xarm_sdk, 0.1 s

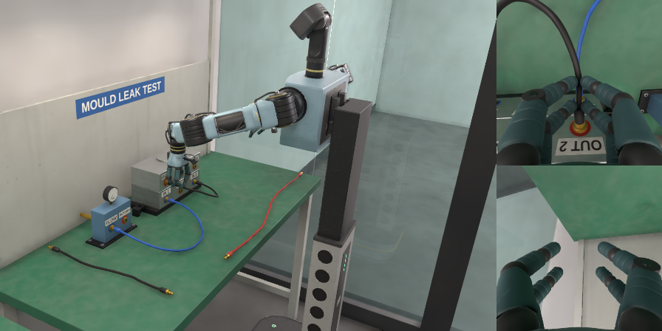R 452 -420 209, 60 -22 -77, 28 96 -6, 44, tips 19 -30 131, 19 30 131, -19 30 131, -19 -30 131. L 494 158 136, -3 0 -100, 8 100 0, 2, tips 19 9 132, 19 -10 132, -19 -11 133, -19 10 133. Base. Camera -482 1637 948, 39 -84 -38, -90 -44 7
right.set_servo_cartesian([451.5, -420.0, 209.1, -175.9, 39.8, 166.6])
right.set_gripper_position(339)
right.move_thumb(18.7, -30.4, 131.2)
right.move_index(18.6, 30.3, 130.8)
right.move_middle(-18.6, 30.3, 130.8)
right.move_ring(-18.6, -30.2, 130.9)
left.set_servo_cartesian([493.7, 158.4, 136.3, -179.9, -1.8, 175.4])
left.set_gripper_position(16)
left.move_thumb(18.9, 8.7, 132.4)
left.move_index(18.6, -9.6, 132.4)
left.move_middle(-18.6, -10.5, 132.7)
left.move_ring(-18.6, 10.1, 132.6)
base.move(0.0, 0.0, 0.0)

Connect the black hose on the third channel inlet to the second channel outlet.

right.set_servo_cartesian([456.1, -420.1, 206.9, -175.8, 39.6, 166.6])
right.move_thumb(18.7, -30.3, 131.2)
right.move_index(18.6, 29.9, 130.8)
right.move_middle(-18.6, 30.8, 130.9)
right.move_ring(-18.6, -30.7, 131.1)
left.set_servo_cartesian([489.6, 158.4, 137.0, -179.9, -0.9, 175.6])
left.set_gripper_position(0)
left.move_thumb(18.7, -28.1, 104.5)
left.move_index(18.6, 38.0, 86.6)
left.move_middle(-18.6, 38.2, 86.8)
left.move_ring(-18.6, -37.7, 86.6)
base.move(0.4, 0.0, 0.0)
